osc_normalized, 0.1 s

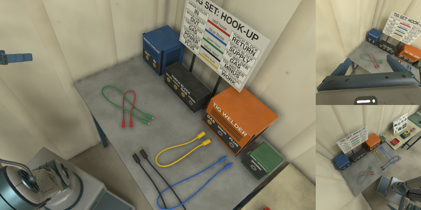R 264 174 1412, 84 -4 -54, 11 -96 25, 110. Base. Camera 32 -405 1852, 53 24 -81, 47 -88 5

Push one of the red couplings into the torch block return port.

[0.000, 0.000, 0.000, 0.000, 0.000, 0.000, -1.00, 0.030, 0.000, 0.018]
